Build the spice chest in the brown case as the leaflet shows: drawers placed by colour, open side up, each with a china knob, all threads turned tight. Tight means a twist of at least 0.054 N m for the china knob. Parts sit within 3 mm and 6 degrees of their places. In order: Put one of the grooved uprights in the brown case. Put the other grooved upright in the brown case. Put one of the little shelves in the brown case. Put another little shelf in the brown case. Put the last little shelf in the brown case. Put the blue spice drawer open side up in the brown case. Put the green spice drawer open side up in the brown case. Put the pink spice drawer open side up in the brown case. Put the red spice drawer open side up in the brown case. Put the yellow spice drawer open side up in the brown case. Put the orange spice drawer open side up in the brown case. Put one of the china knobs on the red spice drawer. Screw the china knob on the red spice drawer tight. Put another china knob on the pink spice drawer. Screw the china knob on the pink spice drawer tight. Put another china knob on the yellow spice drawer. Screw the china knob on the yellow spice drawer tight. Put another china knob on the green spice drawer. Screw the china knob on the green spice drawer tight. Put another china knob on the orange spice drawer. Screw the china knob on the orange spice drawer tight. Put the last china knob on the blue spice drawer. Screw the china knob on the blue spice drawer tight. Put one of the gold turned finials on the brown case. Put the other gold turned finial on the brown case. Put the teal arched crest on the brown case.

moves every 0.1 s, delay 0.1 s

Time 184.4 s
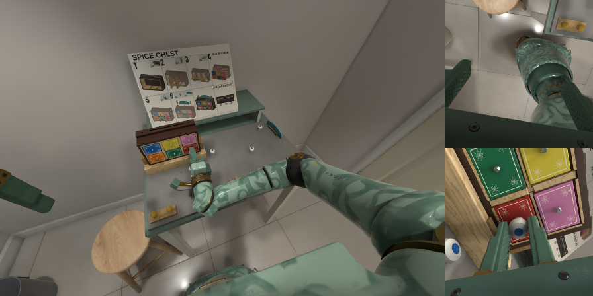C548 R469612348465501594520402509022e556586308 L419558269500600500596500526110e368515219 E484548

R501500500481500551500
R501500500481500551500
R500499500481500551500e505514486
R500499500481501550500
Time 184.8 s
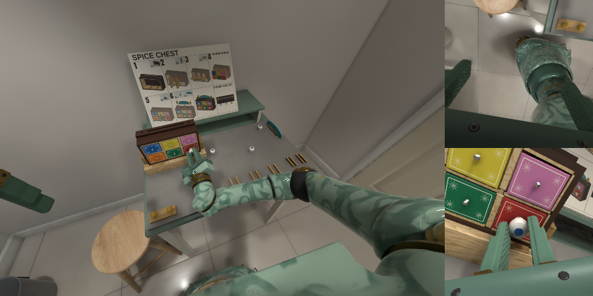C548 R469612348464501593580448531022e559594301 L419558269500600500596500526110e368515219 E484548

R500500500481501551500
R500500500481501551500
R500500500481500551500e502513483
R500500500481500551500
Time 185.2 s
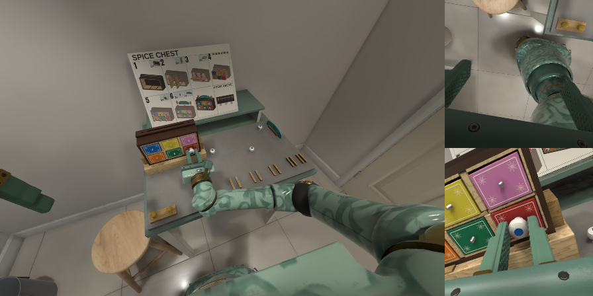C548 R469612348464501593590526534022e560600294 L419558269500600500596500526110e368515219 E484548

R500500500481501551500
R500500500480501551500e498512482
R500500500480501551500
R500500500480501551500
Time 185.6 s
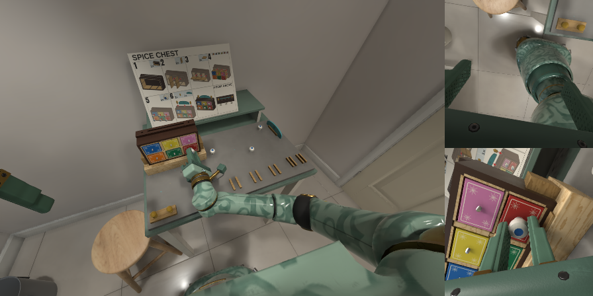C548 R469612348464501593553582520022e560606287 L419558269500600500596500526110e368515219 E484548

R500500500480501551500e496510480
R500500500481500548500
R500500500488500530500
R500500500495500511510
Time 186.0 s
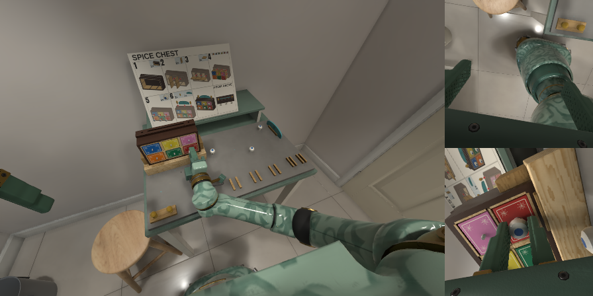C548 R469612348464501593476597490022e559610278 L419558269500600500596500526110e368515219 E484548

R500500500499500501509
hold
hold
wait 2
R500500499508500479500
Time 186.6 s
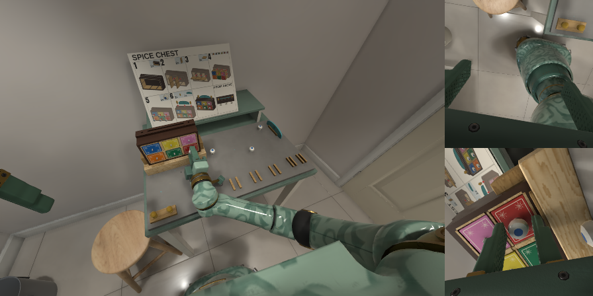C548 R469612348464501593473596489031e559610277 L419558269500600500596500526110e368515219 E484548

R500499499516500458500e504492517
R501500500519500450500
R501500501519499449500
R500500500519499449500e503488521
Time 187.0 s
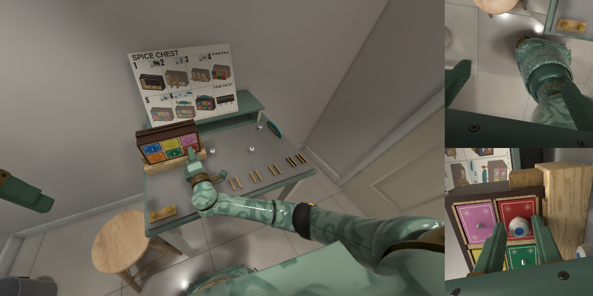C548 R469612348465501594512599503031e560608282 L419558269500600500596500526110e368515219 E484548

R500499499519500449500
R500499500520500449500
R500499500519499448500e500486520
R501500500519499448500
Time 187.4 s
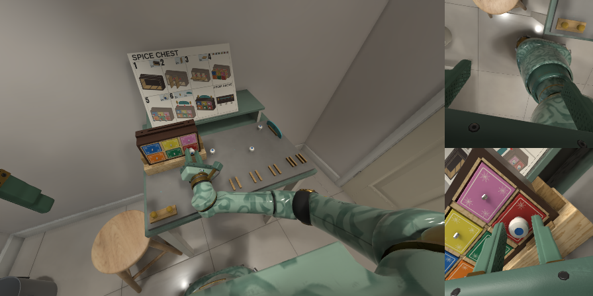C548 R469612348465501594580552530031e560603290 L419558269500600500596500526110e368515219 E484548

R501500500519500449500
R500500500519500450500e496484518
R499499500519499450500
R500499500519499449500
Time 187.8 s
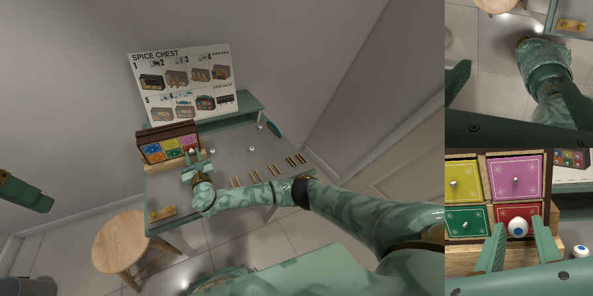C548 R469612348465501594590473534031e560597298 L419558269500600500596500526110e368515219 E484548

R500500500519500449500
R500499499519500449500
R500499499519500449500e492481516
R500499500519500449500
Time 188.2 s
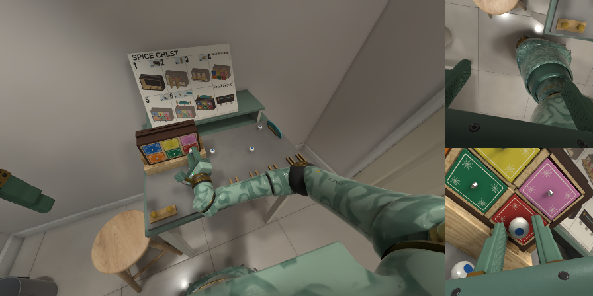C548 R469612348465501594544412517031e558590305 L419558269500600500596500526110e368515219 E484548

R500500501519500449500
R500500500519500449500
R500499499518500453500
R500499500511500470500
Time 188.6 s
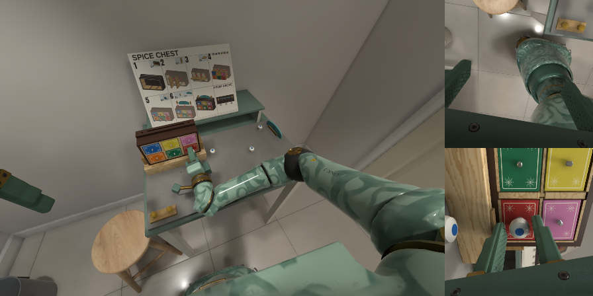C548 R470613348464501593470405489031e554582311 L419558269500600500596500526110e368515219 E484548

R500500500504500488496
hold
R500499499499500501496
hold
